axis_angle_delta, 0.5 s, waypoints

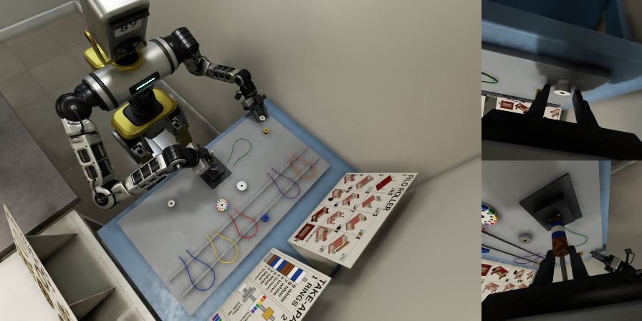R 409 26 130, 16 59 -79, -97 26 0, 27. L 365 386 29, 71 0 -70, 1 100 0, 42. Base. Camera 734 -232 984, -26 35 -90, 72 69 6

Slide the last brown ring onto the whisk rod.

right position: 0.0 0.0 0.0; rotation: -0.55 -0.64 -0.54 0.1; gripper: 4.2
left position: -0.1 0.1 0.1; rotation: 0.67 -0.61 0.42 0.1; gripper: 0.0
base: 0.0 0.0 0.0
